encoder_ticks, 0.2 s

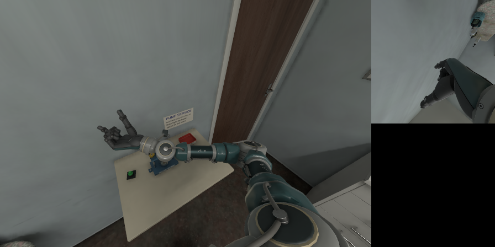R joints 45 45 -63 120 -56 -18 -53, 548 22 1344, 51 37 78, 38 72 -58, 72, tips 15 -12 123, 15 105 124, 6 44 74, -10 40 66, -22 39 60. Torso joints 891. Base. Camera 127 -46 1621, 66 -37 -65, -49 -87 0
2565,2563,1331,3414,1407,1847,1441,72,15,-12,123,15,105,124,6,44,74,-10,40,66,-22,39,60,891,0,0,2048

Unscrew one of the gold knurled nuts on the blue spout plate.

2551,2522,1341,3404,1517,1755,1647,72,15,-12,123,16,106,124,6,43,75,-10,40,67,-21,39,60,891,0,0,2048
